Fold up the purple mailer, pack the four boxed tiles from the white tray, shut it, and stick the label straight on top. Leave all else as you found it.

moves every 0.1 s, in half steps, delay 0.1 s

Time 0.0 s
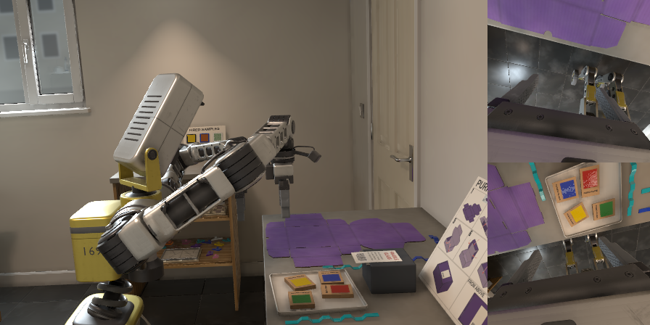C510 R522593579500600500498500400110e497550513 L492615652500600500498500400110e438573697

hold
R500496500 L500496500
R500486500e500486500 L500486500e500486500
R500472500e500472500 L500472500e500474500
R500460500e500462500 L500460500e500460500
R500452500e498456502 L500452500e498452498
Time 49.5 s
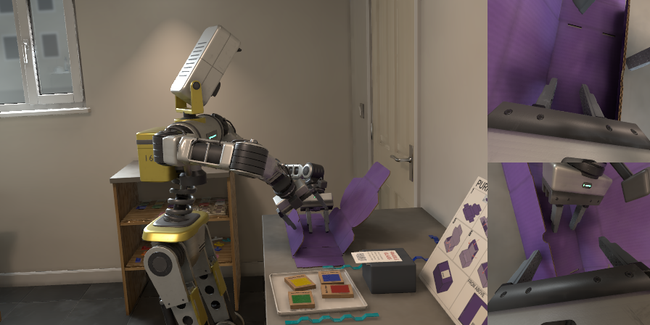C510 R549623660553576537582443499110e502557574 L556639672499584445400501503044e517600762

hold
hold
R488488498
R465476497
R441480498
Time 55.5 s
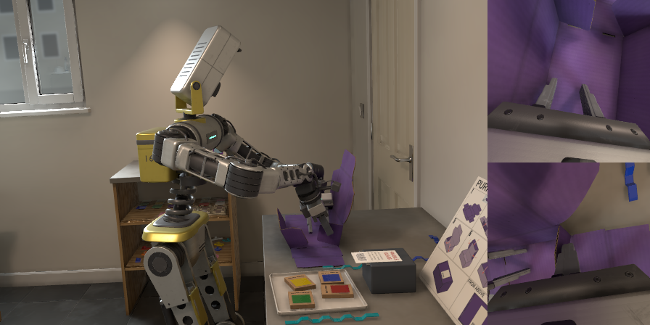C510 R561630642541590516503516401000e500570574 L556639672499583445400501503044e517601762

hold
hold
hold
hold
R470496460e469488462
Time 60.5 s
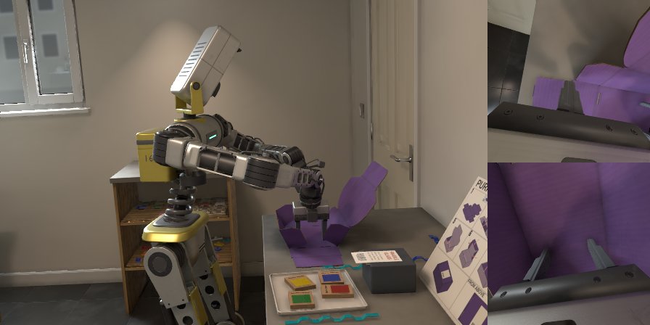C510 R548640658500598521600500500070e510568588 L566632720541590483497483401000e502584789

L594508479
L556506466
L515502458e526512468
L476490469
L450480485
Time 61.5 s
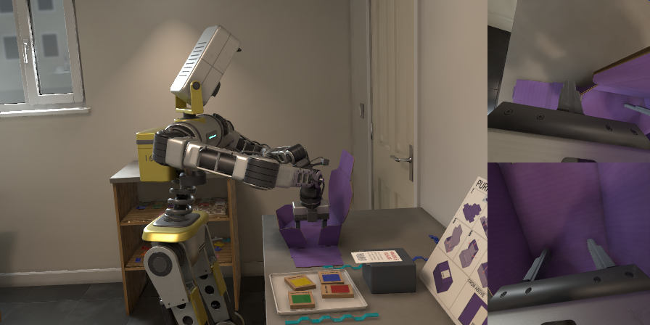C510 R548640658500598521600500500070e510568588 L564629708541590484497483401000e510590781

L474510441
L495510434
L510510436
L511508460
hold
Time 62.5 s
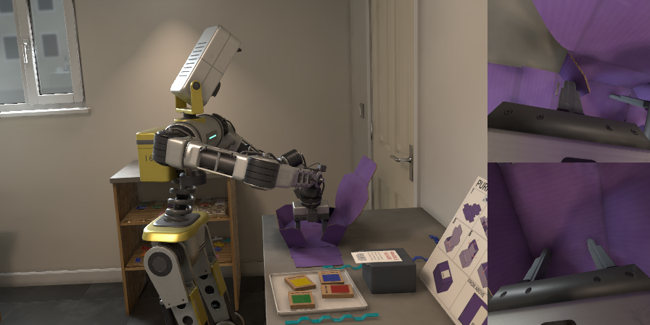C510 R548640658500598521600500500070e510568588 L560631692541590484497483401000e515599767

L459496598504490534500
L455498619505488540500
L460502622508490541540e462434580
L467512619507490539540
L476524606506490533540
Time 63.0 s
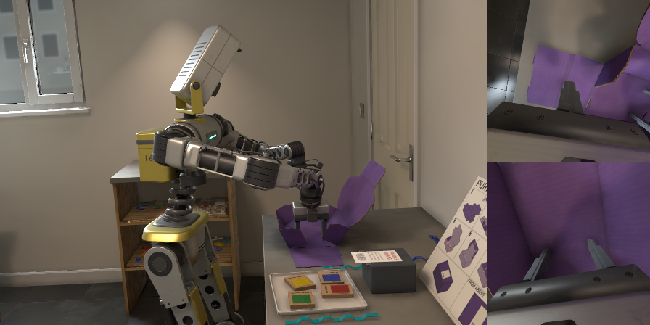C510 R548640658500598521600500500070e510568588 L550630719513599490510489401013e508588784

L486536564503494520532
L499538522
L506530503
L510516501
hold
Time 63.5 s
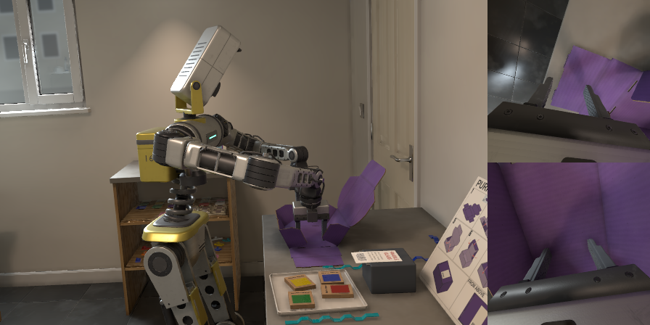C510 R548640658500598521600500500070e510568588 L548638731501600492515492401060e502582791

hold
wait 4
L502500500
hold
hold
L504504499
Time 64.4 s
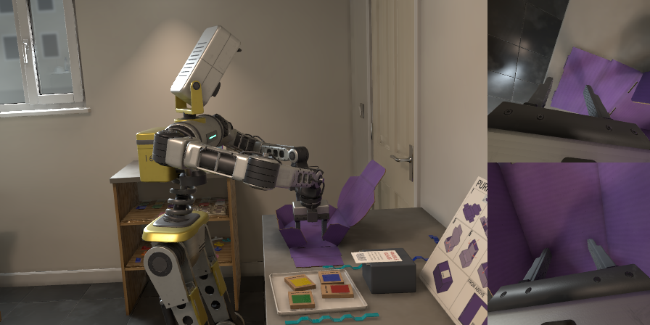C510 R548640658500598521600500500070e510568588 L548638731501600492515492401060e502582791

L504508497
L503514496
L503518496
L503518494
L503512490
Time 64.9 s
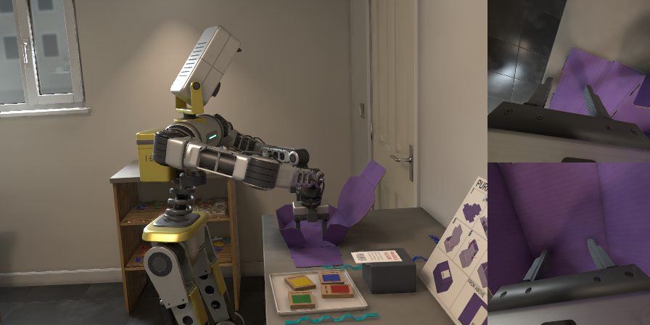C510 R548640658500598521600500500070e510568588 L548641730501600492515492401060e502584789

L502504488
L502504484
L502504482
L502500488
L503496490
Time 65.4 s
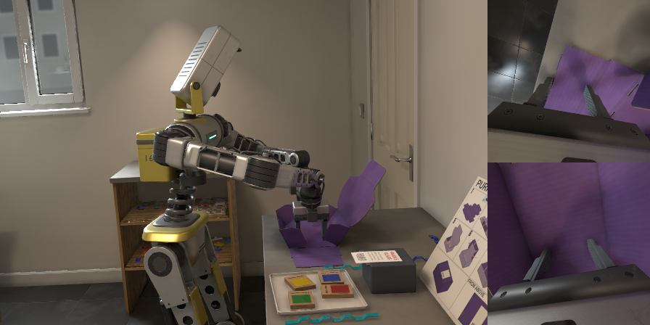C510 R548640658500598521600500500070e510568588 L548641728501600494515493401061e503586788

L503494492497500508500
L503492492496502515500
L503494490495502521500
L503496490493502523500
L503496490491502523500
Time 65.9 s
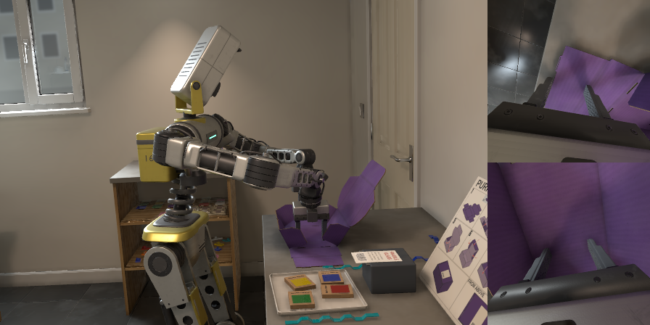C510 R548640658500598521600500500070e510568588 L548639727489599493514494401061e506587785

L501496490489502522500
L501496490487504522500
L501498490485506520500
L501494490476508517500
L501490490467510512500
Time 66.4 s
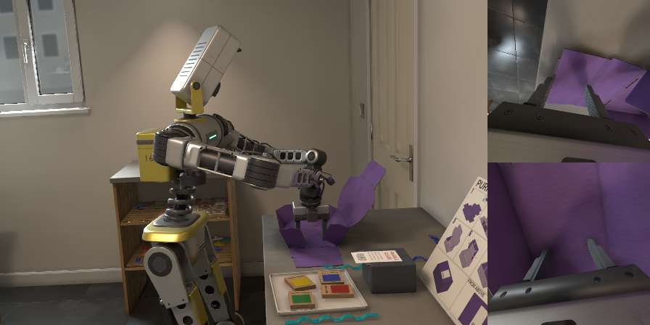C510 R548640658500598521600500500070e510568588 L548638727470594484512488401061e510588782

L499490490463512507500
L499490490462514501500
L499488490459512497500
L501486490457508498500
L501486490455504498500
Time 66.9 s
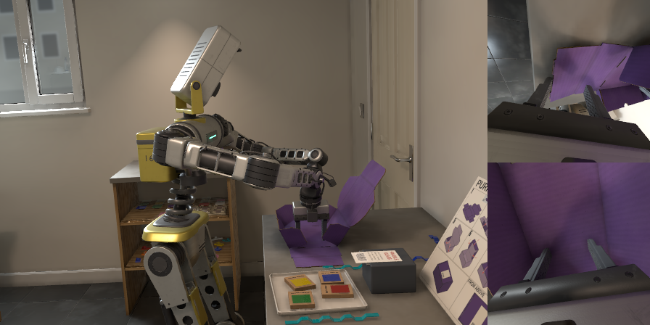C510 R548640658500598521600500500070e510568588 L547634726463582456501453412060e505588785

L504488497453500498500
L504486501451496496500
L504482501455494494500
L502474500471492492500
L501466496487490492500
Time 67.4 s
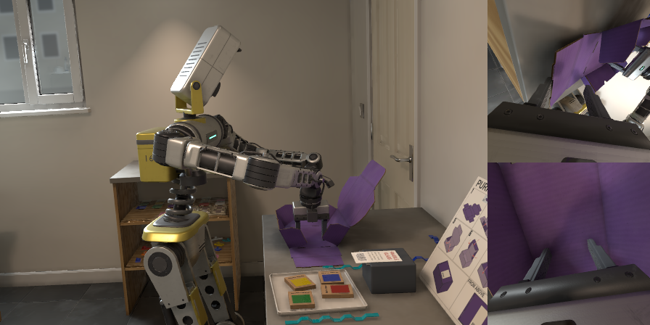C510 R548640658500598521600500500070e509568588 L547630726468562428500424435060e498588789

L503458490497488492500
L504452485501488492500
L503448475503490492500
L501448464505490491500
L503456449509492495500
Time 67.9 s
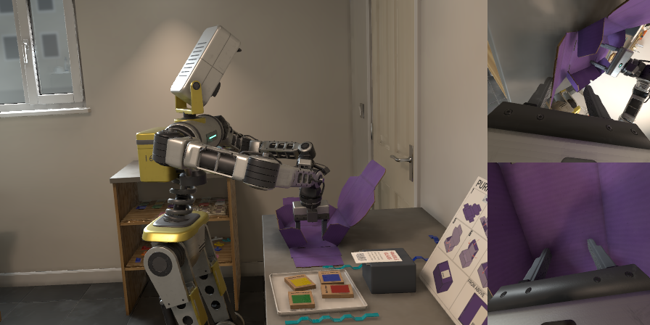C510 R548640658500598521600500500070e510568588 L547618722481563425500423436060e493581794

L504466439516496498500
L505472431522496497500
L502478427524496497500
L502484427522498499500
L503490429518500500500
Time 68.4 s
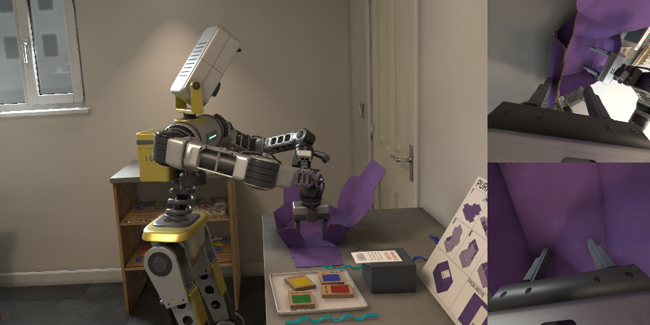C510 R548640658500598521600500500070e510568588 L547609705487576437500436423060e503583790

L503498433516500500500
L503504435514500500500
L504514437514500502500
L504522439516500502500
L503528443518500500500
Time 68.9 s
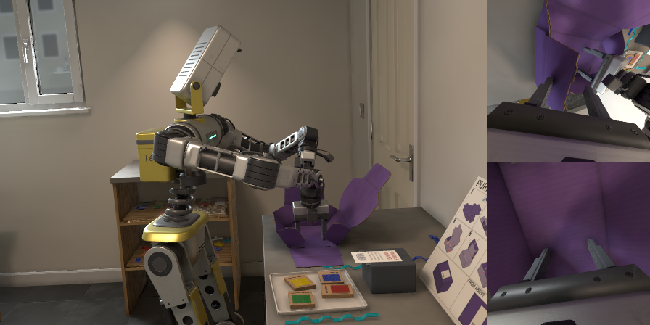C510 R548640658500598521600500500070e510568588 L547609687486585450500449414060e518589773

L502528451516500500500
L502520469510500501500
hold
hold
hold
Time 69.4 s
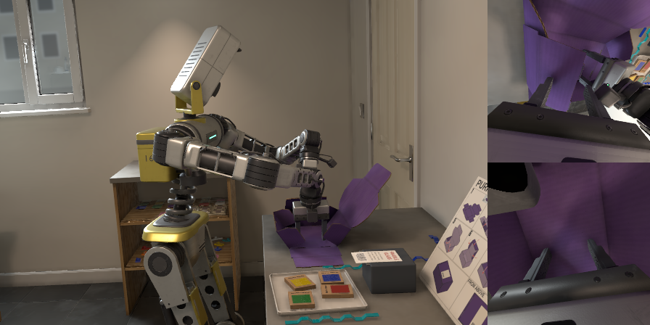C510 R548640658500598521600500500070e510568588 L548614679487590459500459409060e526591761

hold
L502484532494498499500
L503466566491496495500
L503458582493498495500
L503456580
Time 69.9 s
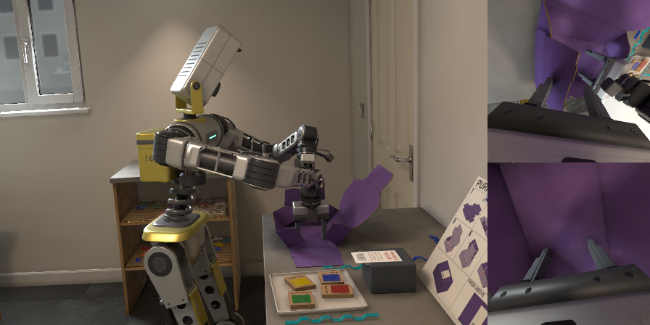C510 R548640658500598521600500500070e510568588 L547609688490589456501456410060e523589768

L502452574504500501500
R498520498500504500500 L502454560510504501500
R498476498499526504500 L497472521509524491500
R497424496497552508500 L490494483506546483510
R498384484495564509500 L485508464505556479500
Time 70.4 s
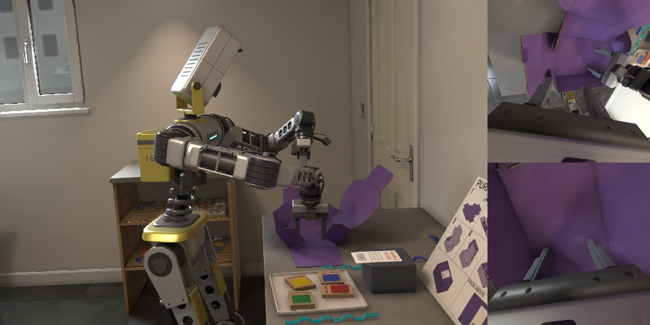C510 R548633657501598519598503481070e510565587 L546599700489592462482461410062e521581776

R489386465495566509500e490434469 L487514463505558477500
R483416430495564509500e469442446 L491522465503558477500e523492475
R474448398495564511500 L496528466503558477500e521488479
R472478383495564511500 L500530468503558477500
R479500384493564511500 L502532469503558479500
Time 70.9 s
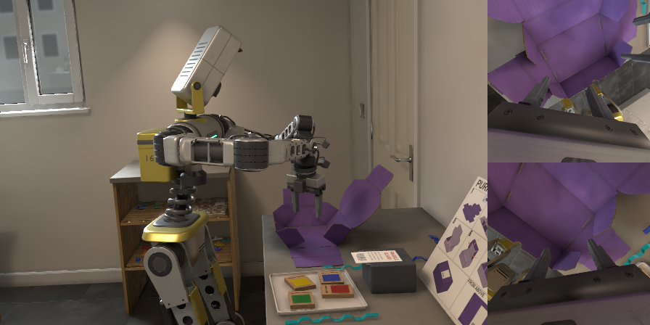C510 R543614640503599514574508433070e503553575 L544604691490595471435472429070e526581770

R489534388493564511500 L503534473503556479500
R498562395495562511490 L503534473503556477500
R503580403495560511500e464524472 L503532473503558477500
R507582412495554509500 L503534473503558477500
R507574445497534504500 L503544475501552480500
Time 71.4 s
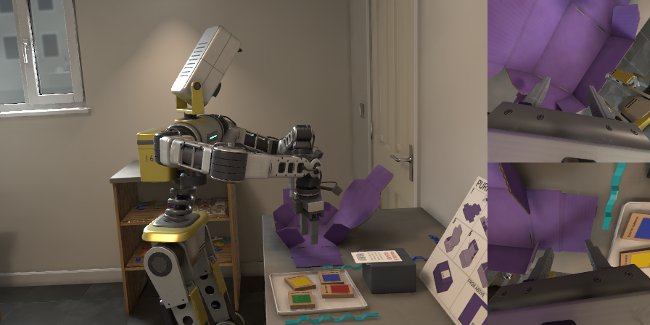C510 R542627612499600509524509403060e489557561 L545612684496597478404490474070e530583762

R507560477 L503558479502544484500
R508536497 L506584483501526490500
R506516501 L507606489
R502506502 L505594495
R500502500 L504568497
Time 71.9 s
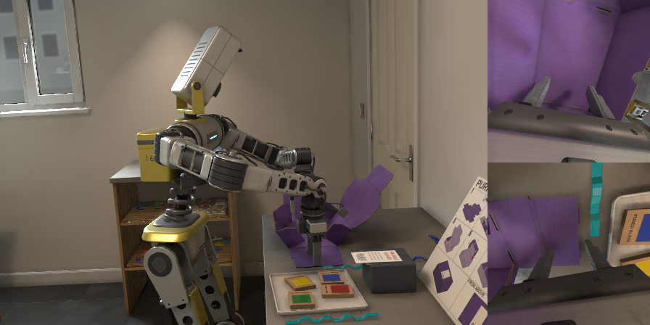C510 R544638606499600508514508401060e488562561 L546634679500598479400500500070e528590759

L504548497
L502540498
L502528500
L502528500502500500500
hold
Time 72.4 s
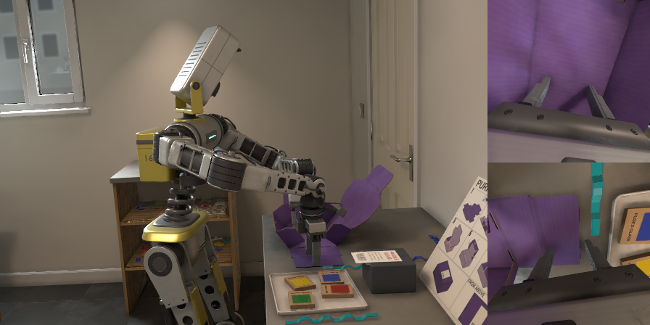C510 R543638606499600508514508401060e488562561 L547640679500598478400500500070e525593759

hold
R502508502
R503514504
R504518503
R504516503
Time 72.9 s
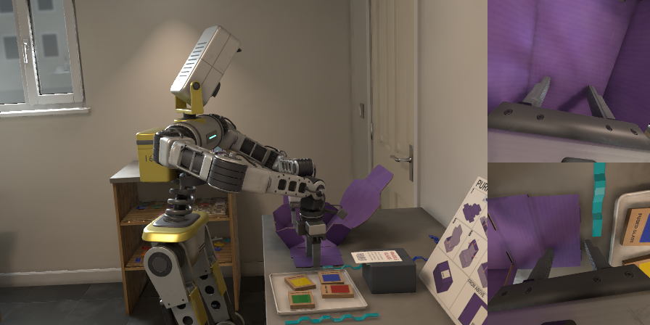C510 R543639607499600508514508401060e488563562 L547640679500598479400500500070e526593759

R503510508
R504504512
R502504516
R502504518
R504500512
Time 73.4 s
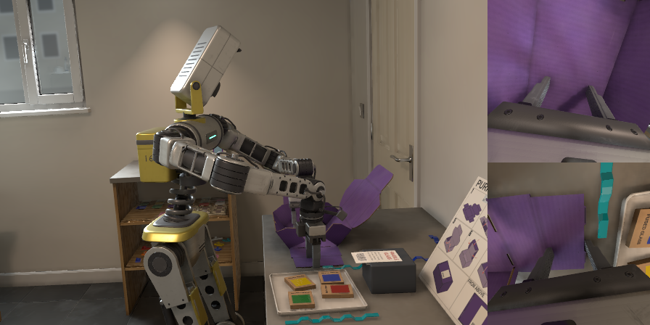C510 R543641609499600507514507401061e490564563 L547640679500598479400500500070e526593759

R504496512
R503494510503500494500
R503492510504500485500
R502494512507500479500
R502494512507500477500
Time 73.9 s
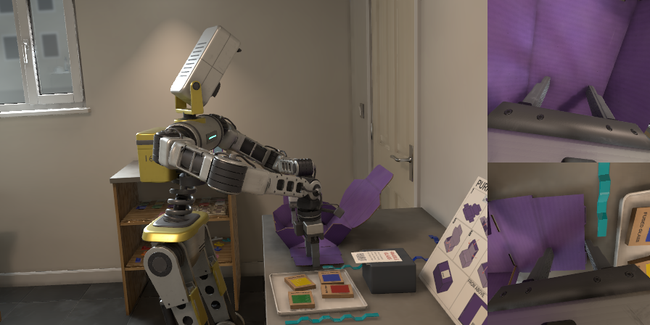C510 R543639609507600507513506401061e488563562 L547640679500598480400500500070e526593759

R502496512509500479500
R502496512511500478500e469498482
R504496512513502478500
R504496512515504480500
R504496512524506485500
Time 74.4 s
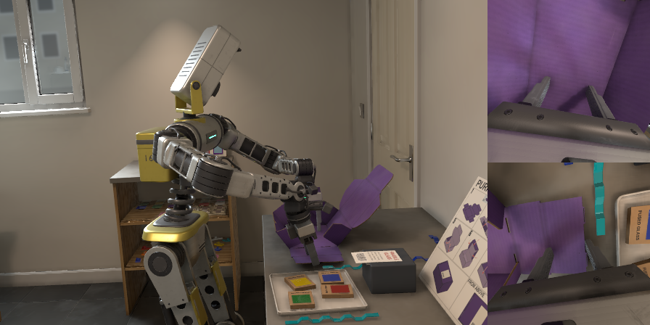C510 R544638609528595513512510401061e479563556 L547640679500598479400500500070e526593759

R504492512531508490500
R506488513538512495500
R506488513540512499500
R504488514540510501500
R504486514543508502500
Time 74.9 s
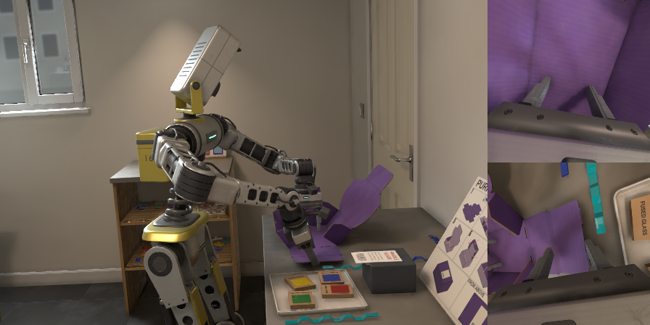C510 R544635609537585537502539408061e468565551 L547640679500598480400500500070e526593759

R502488512545502504500
R499488508547498506500
R499488506549496506500
R499484506547494506500
R501476508533492508500
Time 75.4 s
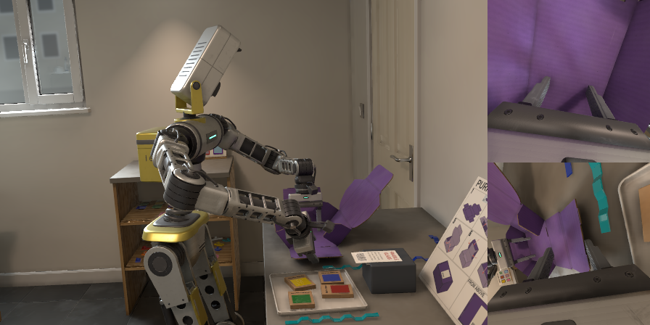C510 R545632610535567565500570428060e463569551 L547640679500598479400500500070e526593759

R502464512517488510500
R500456514508488511500
R502450518501490510500e518478500
R506448527499490508500e524472501
R507448537495490509500e529476504
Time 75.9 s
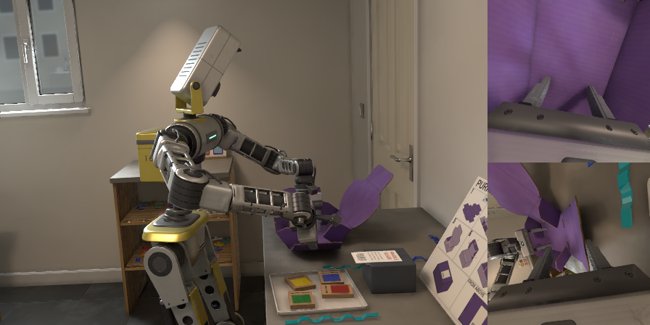C510 R544619614521562575500577436060e467567551 L547640679500598479400500500070e526593759

R509456549491492507500
R510464561485494506500
R511474567478496505500
R511478571474498503500
R509486571476498501500
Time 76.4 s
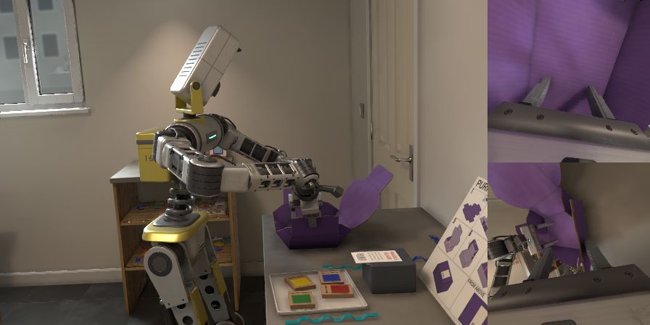C510 R546610628515573567500567426060e475562554 L547640679500598479400500500070e526593759

R509490569482500500500e559472533
R511498567484500502500e557474535
R511504565486500500500e556482539
R508514561486500500500e554486543
R506520558484500500500
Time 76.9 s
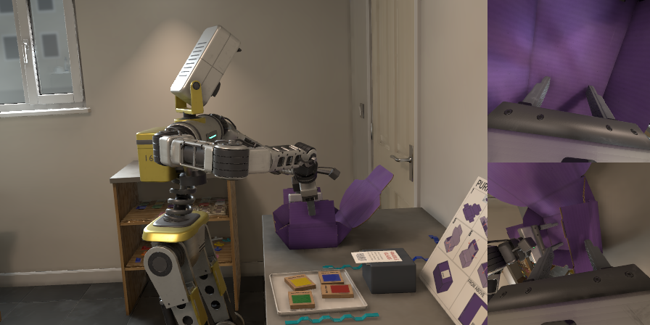C510 R547609648514584552501552415060e494554565 L547640679500598479400500500070e526593759

R503528554482500500500
R502530548484500500500
R502522530490500501500
hold
hold
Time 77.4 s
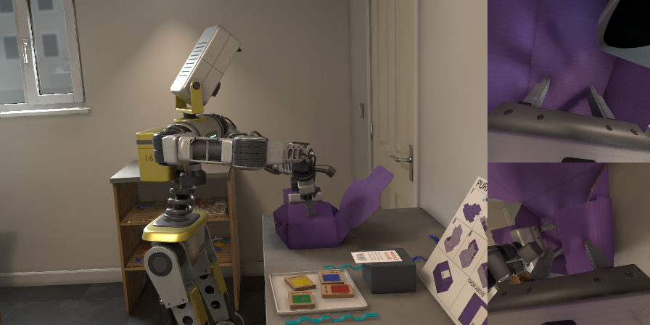C510 R547614658514590541501541409060e503553575 L547640679500598479400500500070e526593759

hold
hold
R502484467507500505500
R503464435509498507500
R501456417507498505500
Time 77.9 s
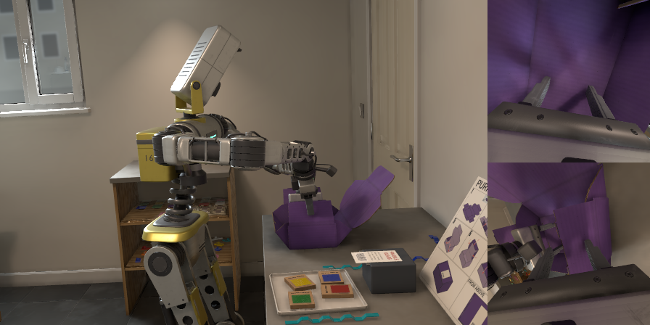C510 R547611654512589543500543410060e501552573 L547640679500598479400500500070e526593759

R499456417e450480454
R498454424496500501500
R498456440488496500510 L500520500500500500507
R488474485487476496500 L497482508507500505500
R477500527489454491500 L489436522511500511500
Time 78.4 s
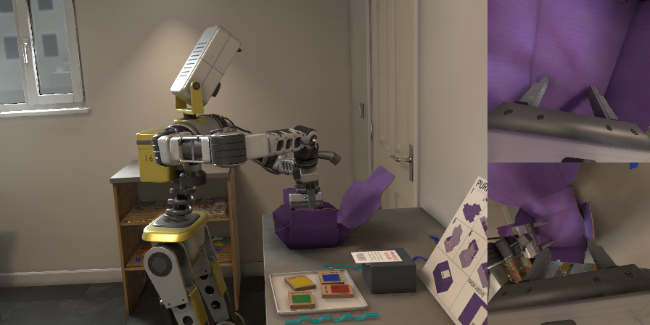C510 R546599636510591540507539408070e490547562 L547639679498598482400498500077e526593758

R468512549488444487500 L496396529513500510500
R466516551488442485500 L507394539513502510500
R468522547488442485500 L531414552514502512500e526434513
R468528545488442487500 L555436567516502512500e523420523
R465532543488442487500 L568456572514502512500e519422520
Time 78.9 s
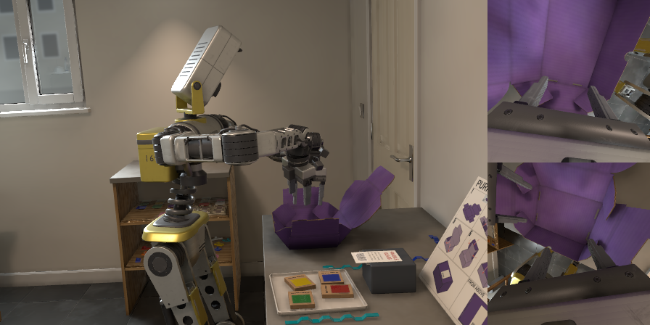C510 R538603647502594533554527420070e496548568 L550617690489599493401489500077e532582759

R465532543488442487500 L565476564511500511500e512438515
R467532543488442487500 L544504541507500505500e505468507
R467532543488442487500 L520526515
R467530541490442487500e530498542 L506524501
R467532541490442487500
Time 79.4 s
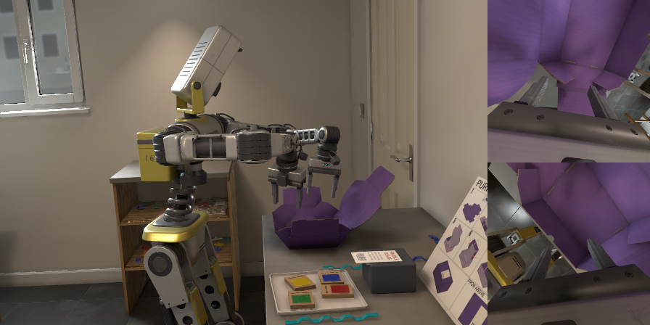C510 R529611659498597522590511459070e505549578 L562616701483598500402483500077e535569763

R469534540490442487500
R471544536490446487500
R479572525493466491500
R488596516
R495594507500498500500
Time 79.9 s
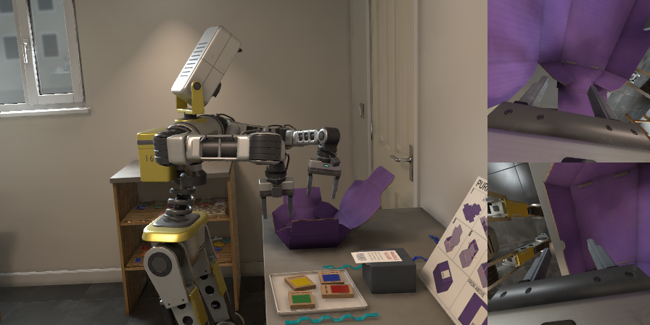C510 R521628668500599514600500500070e513556591 L562616701483599500401483500077e535570762

R498578500
R500558500e501526510
R500542500e501516508
R500522500
hold
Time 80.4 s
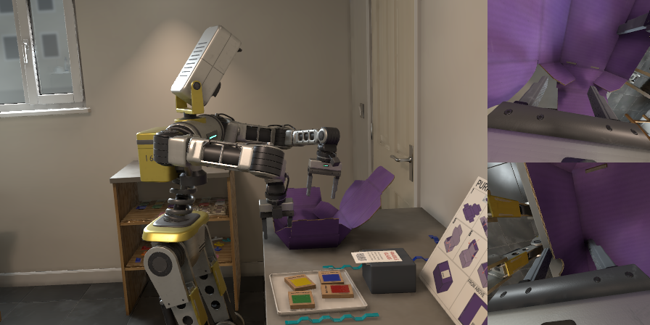C510 R521641668501599514600499500069e513562593 L562616701483599500401483500077e535570762

hold
hold
R508518499 L502508502
R516516500501500506480 L502514502
R524518501 L504518503
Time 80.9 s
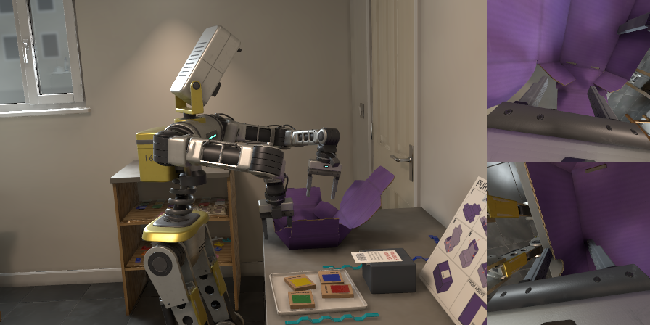C510 R522641668503599514600497500064e513562593 L562617701483599500401483500077e534570763

R516518500499500508478 L504518501
R522518499501500504500 L502516502
R516518500501500506483 L502516502
R522518499 L504510501
R512518498501500504488 L500504500
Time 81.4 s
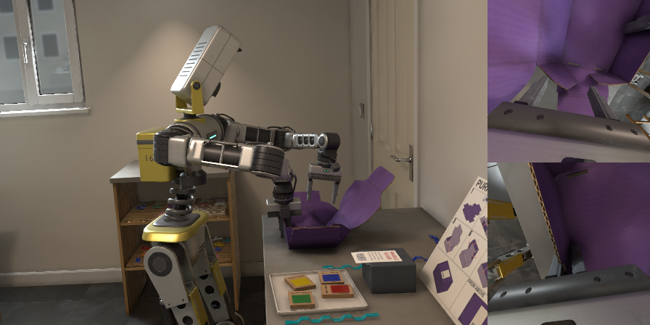C510 R528640669501599514600499500011e513562594 L562621701483599500401483500077e534572763

L489500491
R504520499 L476500483
L469500480
L466504484
L466508490500500500500
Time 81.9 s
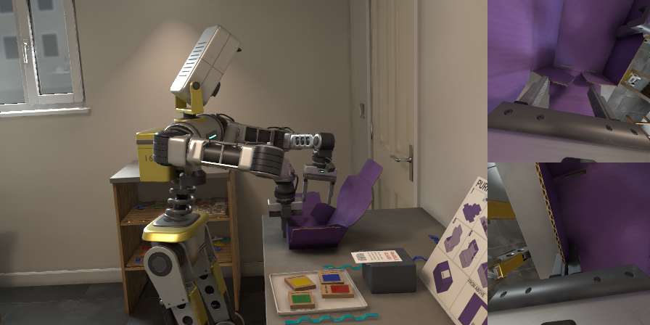C510 R529640669501599514600499500002e514562595 L556620698484599500401484500077e534573763

L467512496502500498500
L470516500501500496500
L474518499499500494500
L480520499498500488500
L488520500500500484500
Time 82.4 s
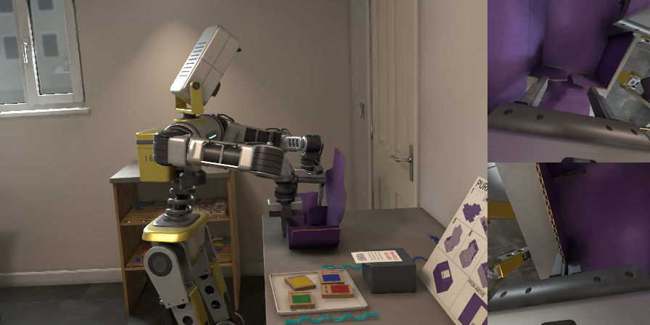C510 R529640669501599514600499500002e514562595 L548623697492600500400492499077e531574766

L496522499500502486500
L500522500501502492500
L500520500
L500520500500500502500
hold
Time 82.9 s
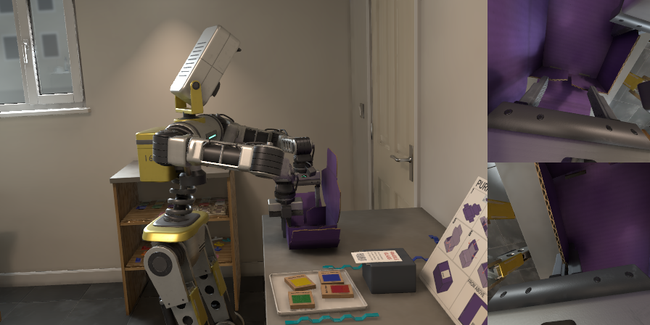C510 R529640669501599514600499500002e514562595 L548624697501600500400501500076e530575767

hold
R498510500500500500521
R494498501
R498468500
R502432498
R503406490
